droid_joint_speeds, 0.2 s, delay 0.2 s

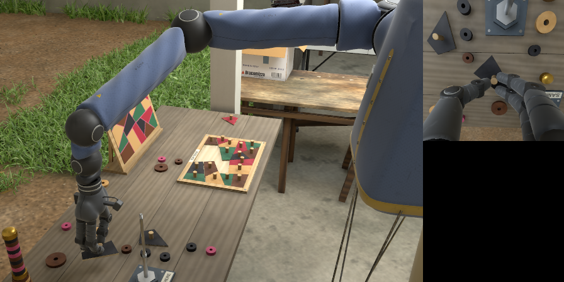R joints 89 -1 -111 68 -70 5 79, 839 156 83, 1 -1 -100, 15 99 -1, 8, tips 0 -16 176, 15 15 178, -15 15 178. Torso joints 833. Base. Camera 358 1130 966, 15 -87 -48, -99 -17 0

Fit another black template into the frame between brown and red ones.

[0.04, 0.47, -0.08, 0.65, 0.11, -0.21, -0.37, 0.96, 0.000, 0.000, 0.000, 0.000, 0.000, 0.000, 0.000, 0.000, 0.000, 0.031, 0.000, 0.000, 0.00]
